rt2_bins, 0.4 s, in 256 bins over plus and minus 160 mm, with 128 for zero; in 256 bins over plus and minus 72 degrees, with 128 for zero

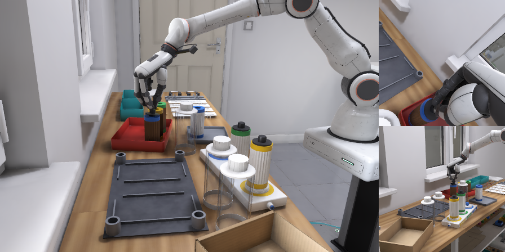R 720 -319 172, 0 0 -100, 99 13 0, 0, tips 22 58 176, 34 72 177, 9 72 177, -14 57 92, -30 56 83. Base. Camera 1004 760 484, -35 -87 -33, -93 37 3

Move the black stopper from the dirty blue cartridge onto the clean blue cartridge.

0 128 131 128 128 128 128 193 127 110 130 129 146 129 128 148 129 128 128 130 128 128 129 128 128 128
